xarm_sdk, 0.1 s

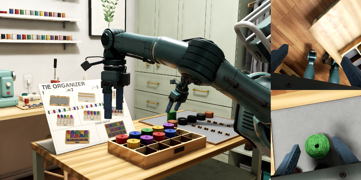R 427 -608 75, 37 -23 -90, -52 -86 0, 68. L 533 183 242, 0 0 -100, 0 -100 0, 110. Base. Camera 289 1025 443, 21 -97 -16, -98 -21 2
right.set_servo_cartesian([427.2, -608.3, 75.3, 179.9, -25.6, -31.2])
right.set_gripper_position(523)
left.set_servo_cartesian([533.1, 182.6, 241.6, -180.0, -0.1, 0.1])
left.set_gripper_position(850)
base.move(0.0, 0.0, 0.0)

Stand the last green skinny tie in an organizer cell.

right.set_servo_cartesian([427.1, -608.4, 64.3, 179.9, -25.6, -31.2])
left.set_servo_cartesian([533.2, 182.6, 241.5, -180.0, -0.1, 0.1])
base.move(-0.3, 0.0, 0.0)
